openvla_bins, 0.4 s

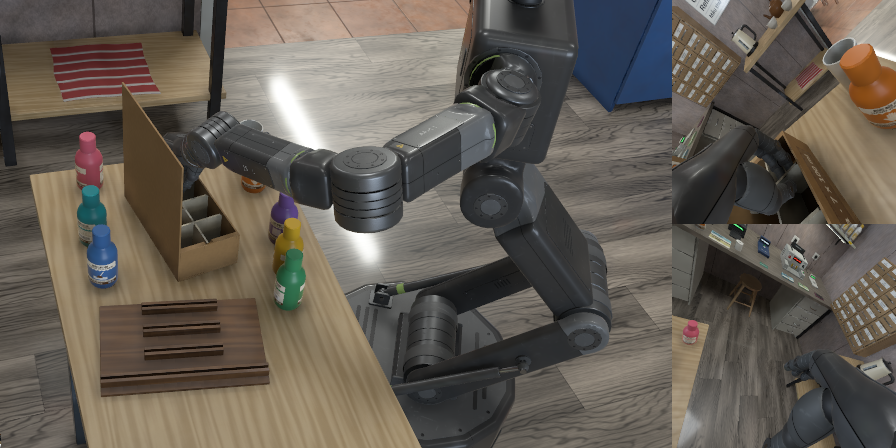R -174 -486 1562, -14 72 68, -98 -20 1, 96, tips 15 -12 123, 21 106 124, 4 106 125, -13 107 122, -28 104 102. L -276 -74 1579, -32 68 66, 40 72 -56, 4, tips 15 -37 124, 24 -57 125, 7 -55 125, -10 -42 56, -22 -41 51. Base. Camera 1117, 14 -72 -68

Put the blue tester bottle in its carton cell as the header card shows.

128 128 128 128 128 128 255 128 128 128 128 128 128 128 128 128 128 128 128 128 128 128 135 96 97 128 128 128 112 128 142 128 128 115 128 128 113 128 128 130 134 128 129 133 128 128 128
